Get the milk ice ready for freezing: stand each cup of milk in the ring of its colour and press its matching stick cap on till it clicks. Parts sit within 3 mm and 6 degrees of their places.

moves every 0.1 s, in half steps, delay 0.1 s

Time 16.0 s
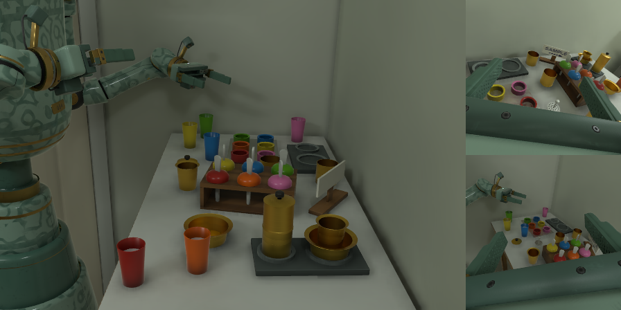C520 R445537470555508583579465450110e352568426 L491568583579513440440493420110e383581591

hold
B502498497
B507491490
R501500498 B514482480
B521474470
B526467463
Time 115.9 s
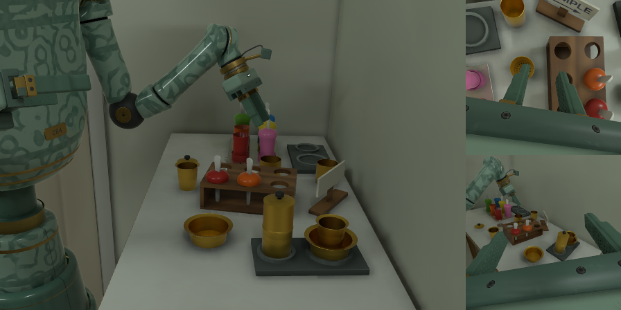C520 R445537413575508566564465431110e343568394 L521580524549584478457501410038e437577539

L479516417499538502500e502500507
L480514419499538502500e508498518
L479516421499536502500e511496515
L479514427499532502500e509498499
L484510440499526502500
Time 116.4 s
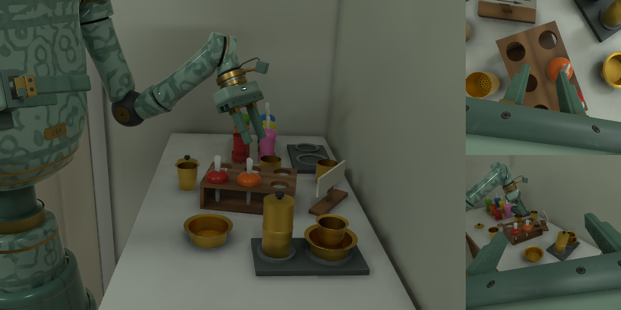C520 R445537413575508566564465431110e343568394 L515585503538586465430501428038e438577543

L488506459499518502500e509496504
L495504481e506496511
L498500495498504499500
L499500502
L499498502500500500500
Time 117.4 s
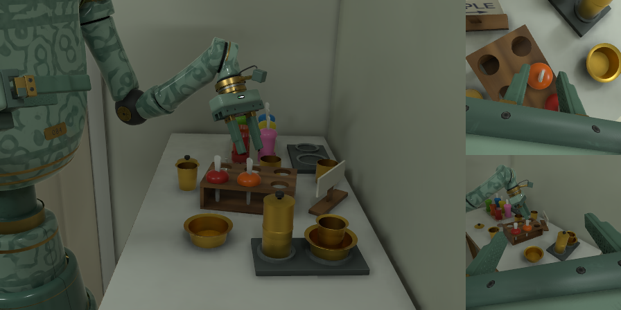C520 R445537414575508566564465431110e343568394 L513587494531586459421500439038e440576543

L501542496e500498539
L500538500e498498533
L500530500e498498527
L500516500
hold
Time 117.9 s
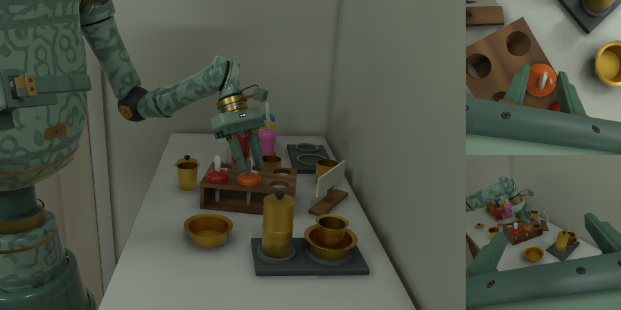C520 R445537414575508566564465431110e343568394 L514597492531586459421500439038e440576551

hold
L500498500500500500462
hold
hold
hold
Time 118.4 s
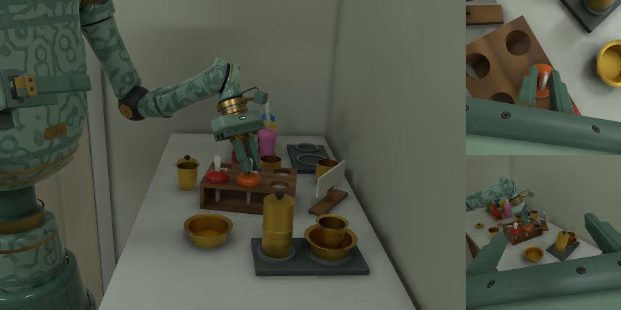C520 R445537414575508566564465431110e343568394 L514598492531586459421500439004e440576551

hold
hold
L500480500e513494516
L499456502e529486526
L500424504
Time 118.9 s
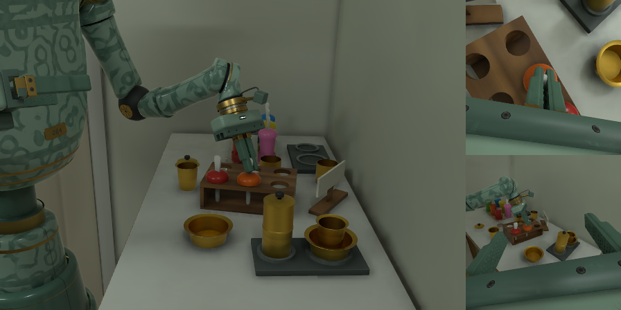C520 R445537413575508566564465431110e343568394 L514596492531586459421500439003e441575552

L501406509500496500500
L500402532500488500500
L502412561500478500500e528478534
L502440591500470500500e504484551
L501468610500464500500e483490562
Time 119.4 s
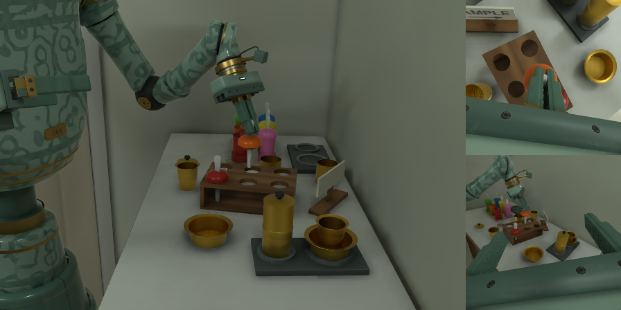C520 R445537413575508566564465431110e343568394 L514575499535586462426500433003e450570558

L500490616500460500500e465496564
L501498618500460500500e458496559
L501500620500460500500e456496554
L499500620502460501500e455496545
L498502621502458501500e455496538
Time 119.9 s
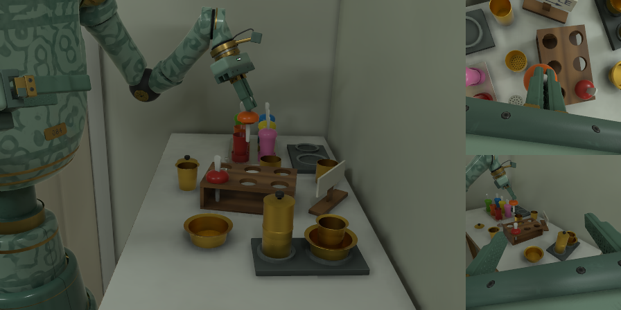C520 R445537413575508566564465431110e343568394 L514571527546585475452499412003e442568573

L498502621502458501500e457496533
L496502621502458501500e461496528
L496502621502458501500e465496523
L496502621500458500500e469496518
L496502621500458500500e475496516
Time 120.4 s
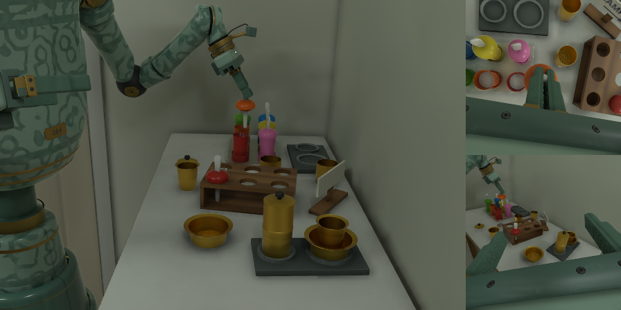C520 R445537414575508566564465431110e343568394 L513571558551586493486500401003e431567581

L495504618502460501500e479498511
L495510612502462501500e483500504
L496522578502474501500e482506495
L497532542502486501500e483510489
L498526516
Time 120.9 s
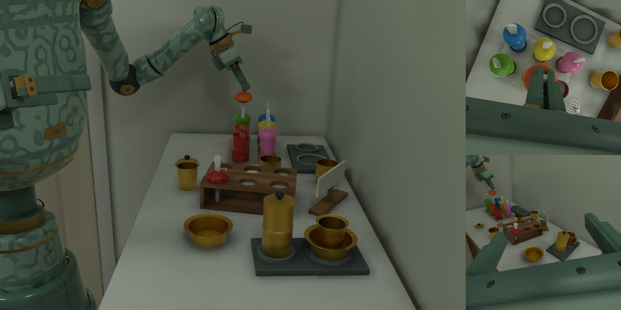C520 R445537414575508566564465431110e343568394 L513573585551586509518499402003e426567584

hold
hold
hold
L498518499
L498538499
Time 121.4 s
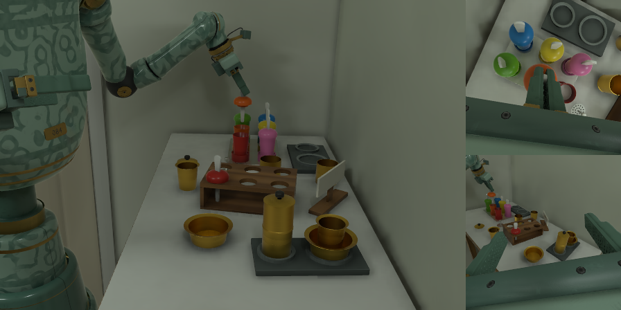C520 R445537414575508566564465431110e343568394 L513576587550586510520500402003e424568582

L498558499e476516478
L500564500e475516475
L500556500e477512481
L498544499e483508489
L498532499e488506493
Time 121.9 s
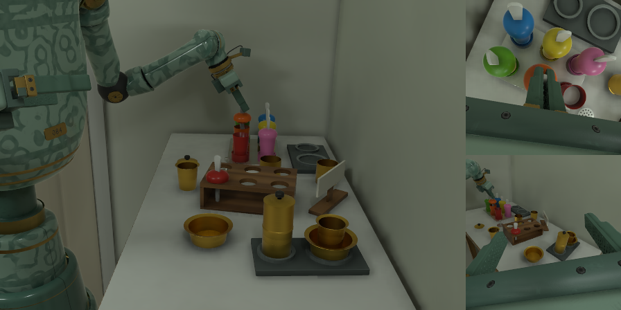C520 R445537414575508566564465431110e343568394 L513589587550586510520500402003e419572578

L500522500e493504495
L500510500
hold
L499506502499500502500
hold
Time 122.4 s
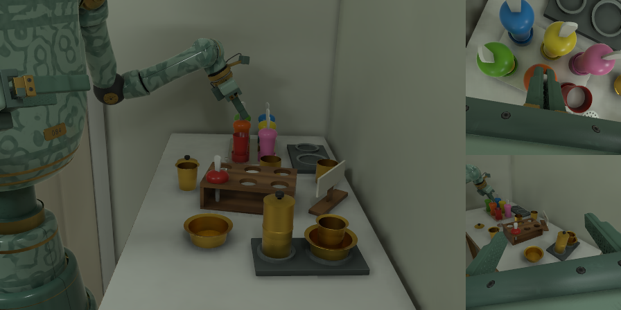C520 R445537413575508566564465431110e343568394 L513594587551585511520500402003e417572577

hold
L500512500
L502518501499498504500
L502522501
L502526501499500504500
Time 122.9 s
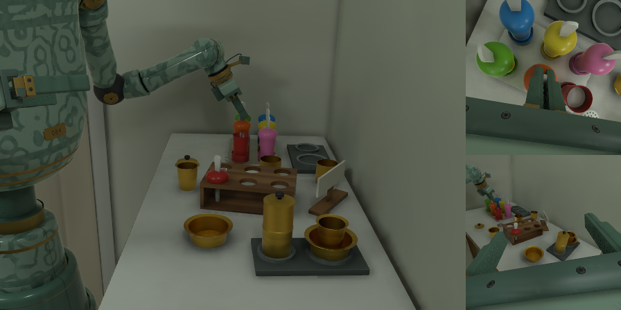C520 R445537413575508566564465431110e343568394 L513594587550586510521500402003e418572577

L502530501
L502532501
hold
hold
L502526501
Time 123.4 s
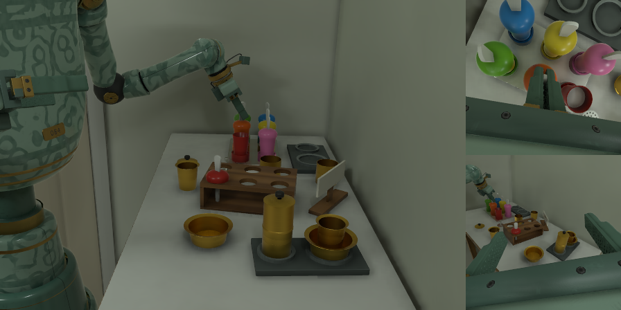C520 R444537413575507566564465431110e343568394 L513594587550586511521500402003e418572577

L501520503499500502500
L501510503
L499502502500500500535
L500500500
hold
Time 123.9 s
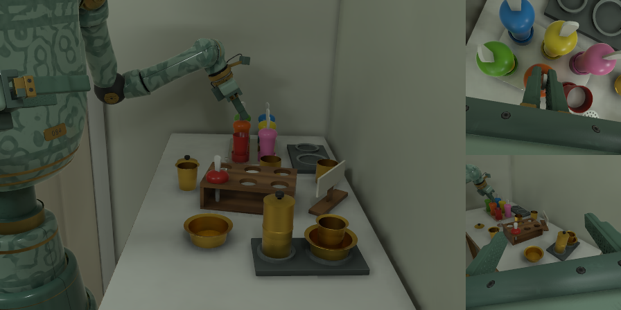C520 R445537413575508566564465431110e343569394 L513594587550586510520500402024e417572577

hold
L500494500
L499480502e507498498
L500458500e515496501
L498430493500502500500e525490512
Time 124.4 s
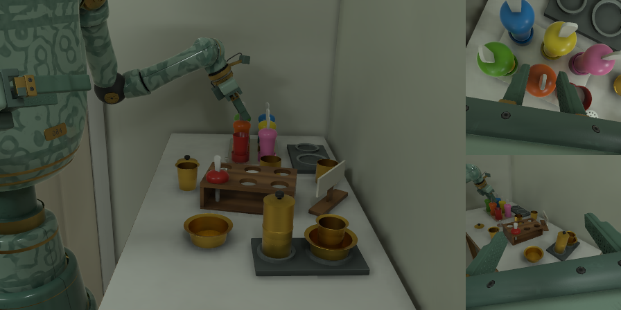C520 R445537414575508566564465431110e343568394 L513592587550586511521500402038e418572578

L497412480500506500500e533486521
L490426447500516500500e527490515
L484454413500526500500e514496503
L482486392500532500500e501504492
L481504383500534500500e496510483
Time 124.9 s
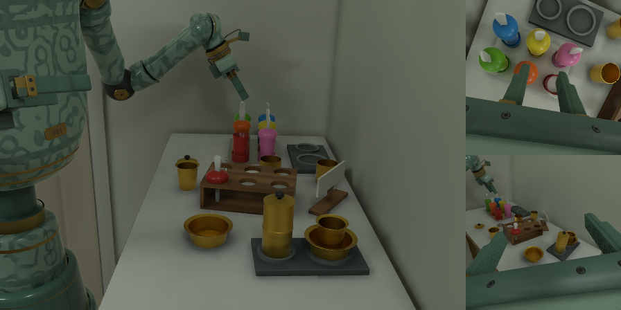C520 R445537414575508566564465431110e343568394 L511576576552586505510500401038e423570580

L478516380497534501500e494514476
L477518382497534501500e496514473
L477518382497534501500e499514470
L477518382500536500500e503514469
L477518382500536500500e507514466
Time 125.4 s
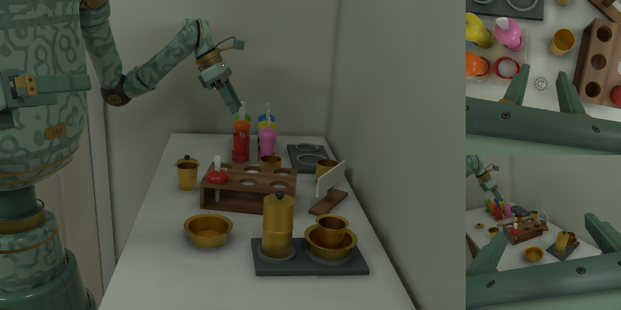C520 R445537414575508566564465431110e343568394 L505579546551586490481500402038e422573574

L476518384498534499500e509514465
L476516384497534501500e513512462
L474518383499534502500e516512459
L476516386500534500500e517510457
L477516393498532499500e514510458
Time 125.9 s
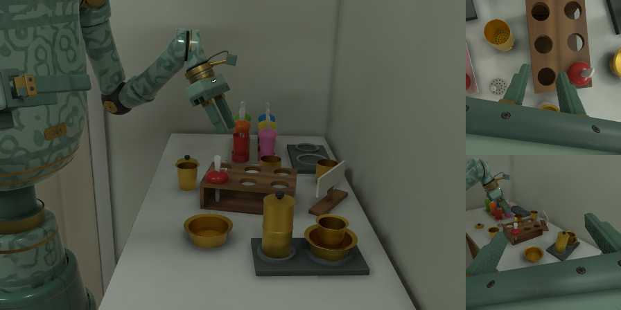C520 R445537414575508566564465431110e343568394 L499583516545586476452500412038e425576564

L481512416498526499500e513506466
L486508441500518500500e509504476
L494504472
L497500490497504501500
hold
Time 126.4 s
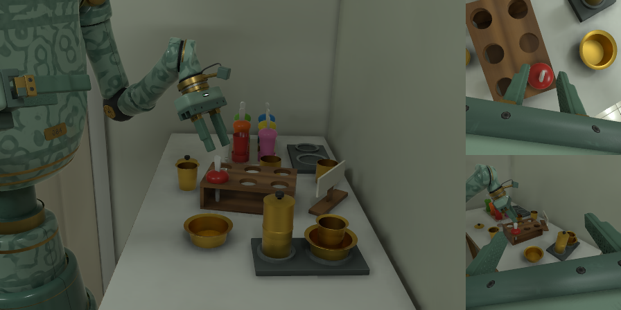C520 R445537413575508566564465431110e343568394 L495586497540586468436501423038e429578556

hold
L503514497
L507528492
L505540491
L503542497
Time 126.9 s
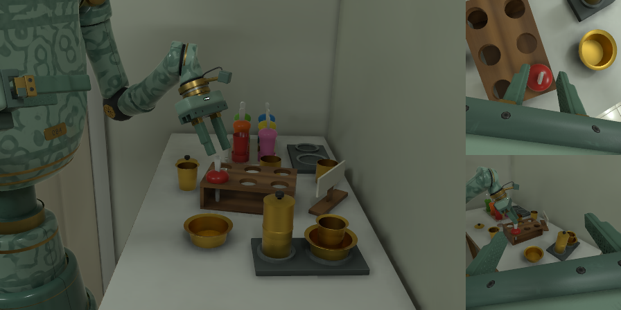C520 R445537413575508566564465431110e343568394 L496589496539586466435500424038e428578557

L501540498e483502506
L500530500
L498516499
hold
L499500502
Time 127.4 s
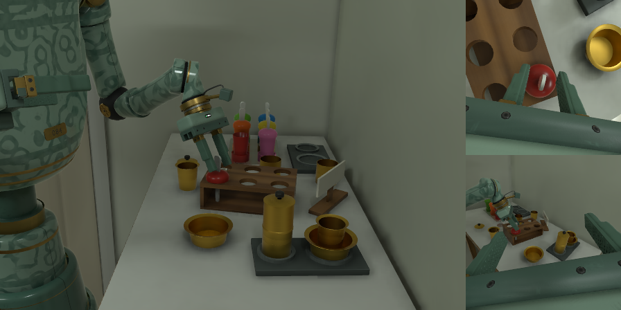C520 R445537413575508566564465431110e343568394 L496598495539586466435499424038e425578559

L499498502500500500462
hold
hold
L500500500
hold
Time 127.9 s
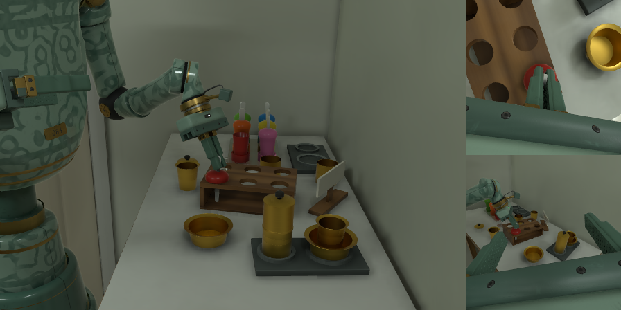C520 R445537414575508566564465431110e343568394 L496598496539586466435500424004e425578559

hold
L500482500
L500458500500498500500
L502428505e525500473
L502406511500496500500e535500464
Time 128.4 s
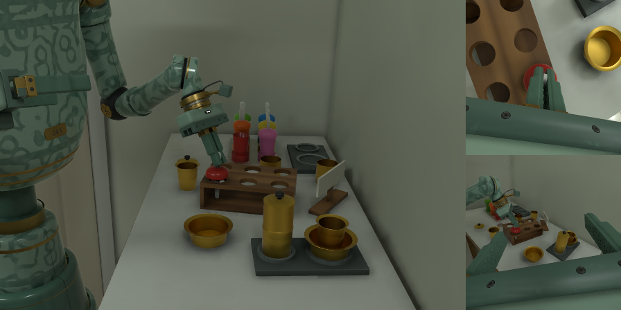C520 R445537414575508566564465431110e343568394 L496594496539586466436500423003e427578558

L507396522500492500500e547496460
L510396536502488501500e569484488
L516406558500480500500e589460553
L521422579500474500500e592432617
L522452599500468500500e557422642
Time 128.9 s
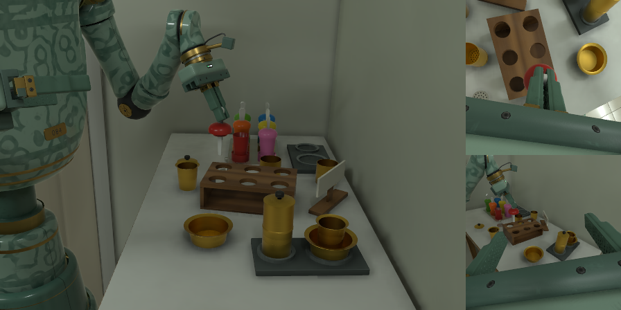C520 R445537413575508566564465431110e343568394 L498569503543585470443500418003e441574557

L523478612500464500500e509434626
L524496614500462500500e471464587
L524504614502462501500e456488554
L524508616502460501500e450498534
L523510618502460501500e454502525
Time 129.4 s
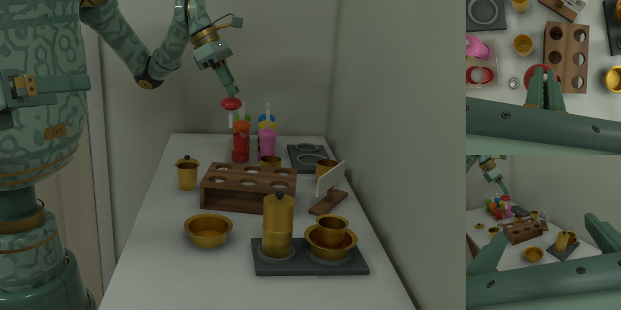C520 R445537414575508566564465431110e343568394 L504563531549586484471499404003e443562584

L523510618502460501500e457504516
L522516616502462501500e461510506
L521530607503464499500e461520491
L517546590502470501500e460526480
L510552557502480501500
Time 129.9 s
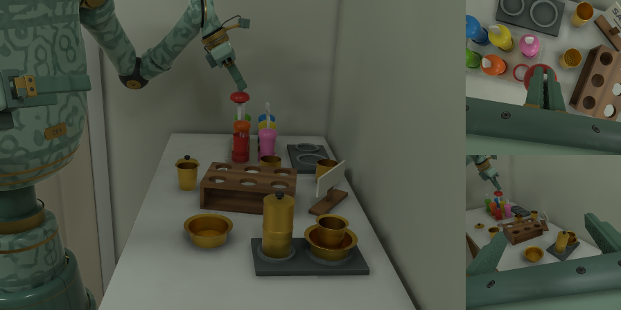C520 R445537414575508566564465431110e343568394 L510567560551586501504499400003e432564587

L504546527503490499500
L499528508
hold
L498502499
hold
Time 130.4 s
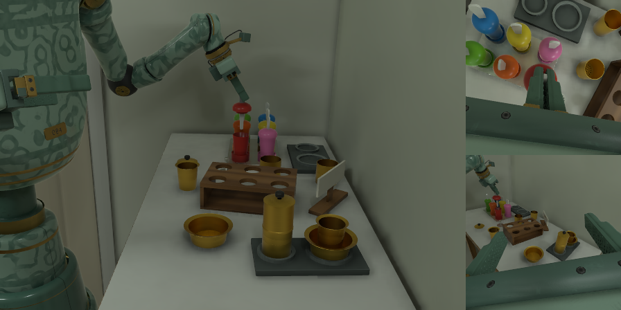C520 R445537414575508566564465431110e343568394 L512576568551585507514500401003e425568583

L500504500
L501518498499500502500
L501538496e484514485
L499556497e473518481
L498564499e466514483
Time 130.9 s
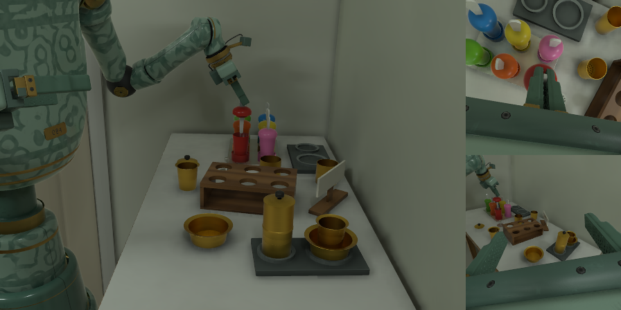C520 R445537414575508566564465431110e343568394 L512580568551586507514500401003e424569582

L498556499e470508488
L498544499e479506492
L500532500
L500522500
hold
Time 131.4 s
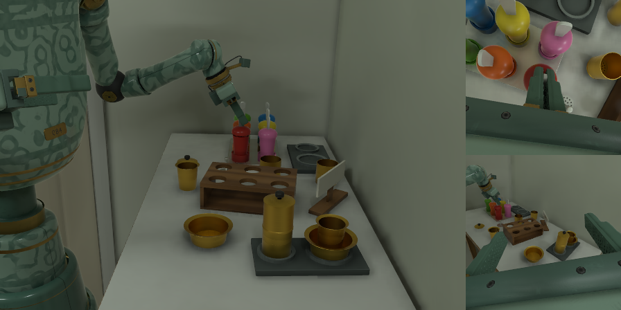C520 R445537414575508566564465431110e343568394 L512593567551586507514500401003e418571579

L500508500
hold
hold
hold
hold
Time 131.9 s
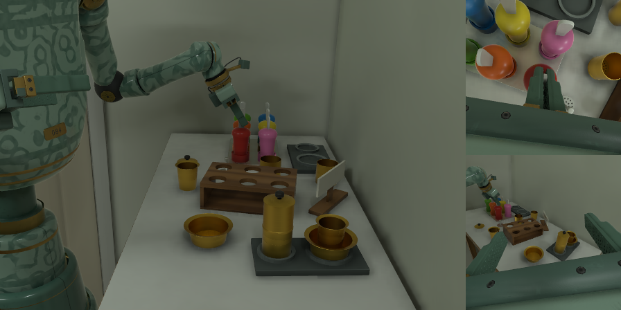C520 R445537413575508566564465431110e343568394 L512594567551586507514500401003e417571579

hold
L501512498499500504500
L503518499
L503522499
L503528499499500504500
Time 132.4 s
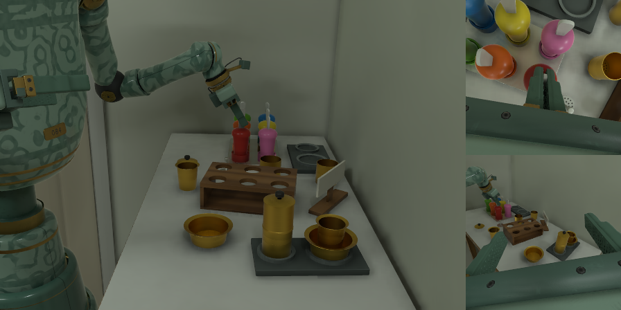C520 R445537413575508566564465431110e343568394 L512594568551586507514500401003e418571579

L503530499
L503532499
L503534499
hold
hold
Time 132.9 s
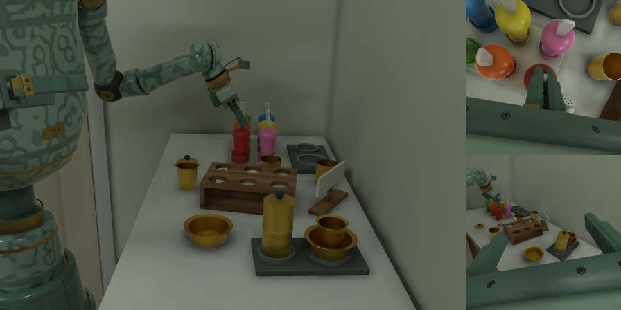C520 R444537413575507566564465431110e343568394 L512594568551586507514500401003e418571579

L503528499
L503520499
L503510499499500502500
L501502498500500500535e498502495
L501500498e498502493
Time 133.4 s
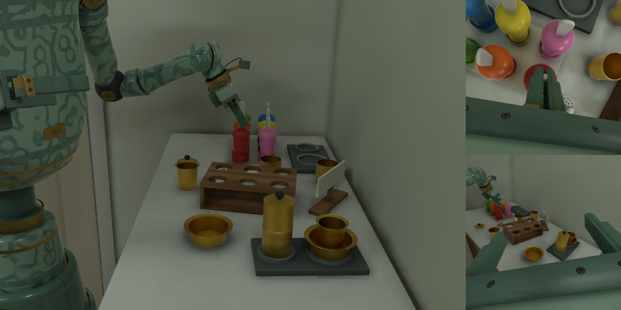C520 R445537413575508566564465431110e343568394 L512594568551586507514500401003e418571580

Le501502496
hold
L500496500
L500480500
L500462500500500500540
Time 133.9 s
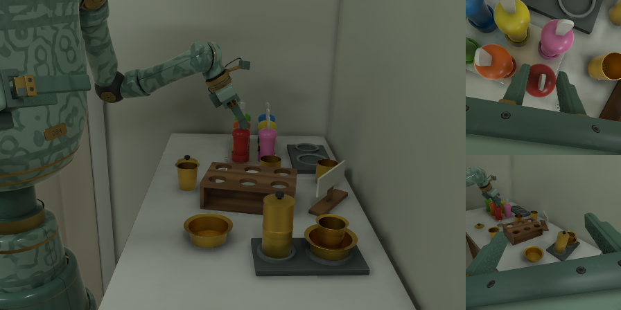C520 R445537413575508566564465431110e343568394 L512594567551586507514500401038e418571579

L497434501500500500540
L494414500500500500540e535488514
L482408497500500500540e535486516
L471414497500500500532e526480523
L463442496e506482524
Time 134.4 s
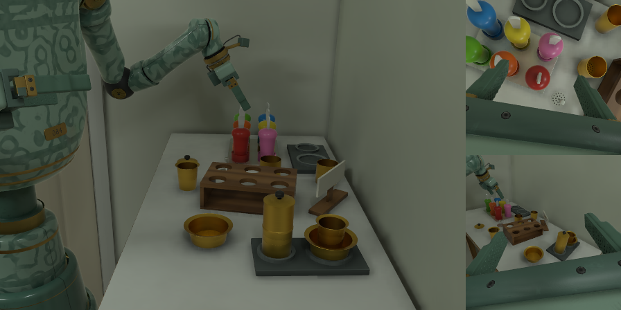C520 R445537414575508566564465431110e343568394 L510577567551586507514500401108e424569582

L463470496e489490517
L475492497
hold
hold
hold
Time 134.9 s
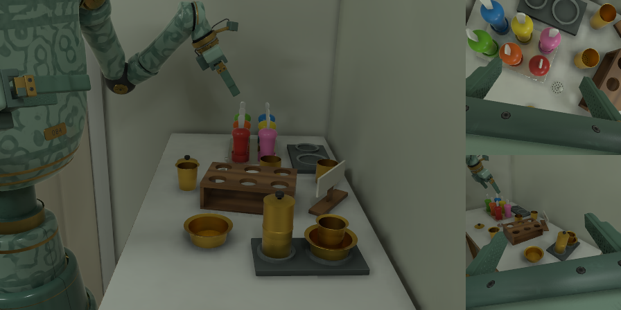C520 R445537414575508566564465431110e343568394 L503569566551586507514500401110e423567585

hold
hold
hold
hold
hold
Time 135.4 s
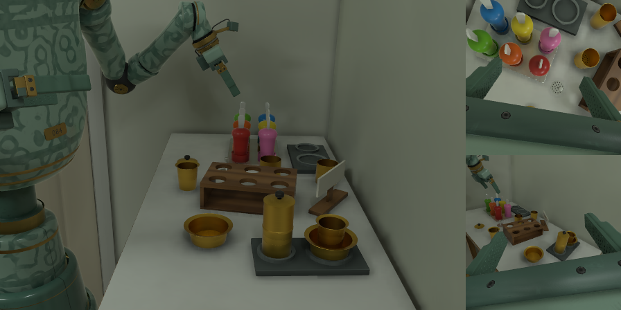C520 R445537414575508566564465431110e343568394 L503569566551586507514500401110e423567585

hold
hold
hold
hold
hold
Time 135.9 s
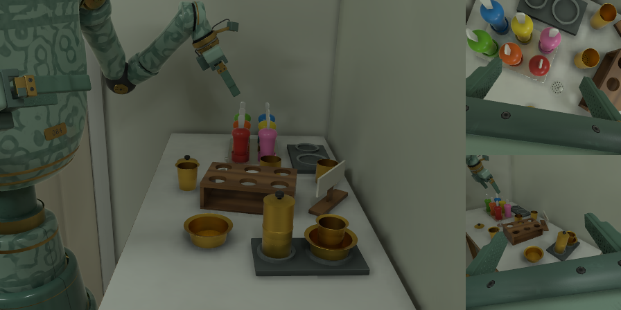C520 R445537414575508566564465431110e343568394 L503569566551586507514500401110e423567585

hold
hold
hold
hold
hold
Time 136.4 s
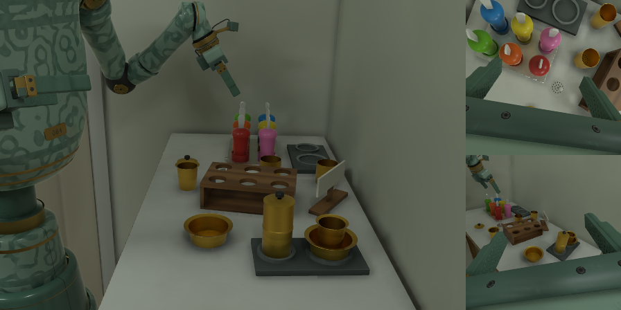C520 R445537414575508566564465431110e343568394 L503569566551586507514500401110e423567585

done
